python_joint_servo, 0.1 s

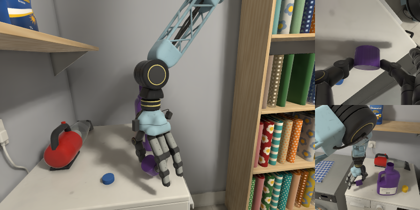R joints -45 67 38 92 -55 37 -109, 272 689 64, -5 6 -100, -78 -63 0, 51, tips 0 -39 175, 30 95 176, 0 35 178, -30 96 176. Torso joints 714. Camera -199 702 387, 96 -9 -28, -11 -99 -4
arm.servo_j([-0.790, 1.172, 0.663, 1.614, -0.966, 0.654, -1.904])
arm.gripper.move(0.051)
arm.move_thumb(0.000, -0.039, 0.175)
arm.move_index(0.030, 0.095, 0.176)
arm.move_middle(0.000, 0.035, 0.178)
arm.move_ring(-0.030, 0.096, 0.176)
torso.move(0.714)

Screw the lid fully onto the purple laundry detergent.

arm.servo_j([-0.639, 1.201, 0.723, 1.699, -0.954, 0.440, -2.009])
arm.gripper.move(0.035)
arm.move_thumb(0.000, -0.021, 0.171)
arm.move_middle(0.000, 0.008, 0.170)
torso.move(0.715)
